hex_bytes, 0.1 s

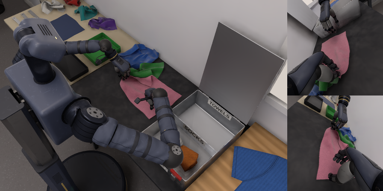R 18 1174 852, 0 100 0, -27 0 96, 43, tips 15 18 124, 21 76 125, 4 76 125, -12 77 122, -27 79 109. L -137 1189 1052, 0 100 0, -88 0 47, 1, tips 17 -37 125, 19 -53 126, 5 -52 127, -13 -47 122, -28 -49 109. Base. Camera 2062, -1 79 61, 100 1 0

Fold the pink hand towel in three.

83C7FC8487FF80B76B8E9800800800800800800800800800800800800800800800800800800800800800FFF800800800800800800800800800800800800800800800800800800
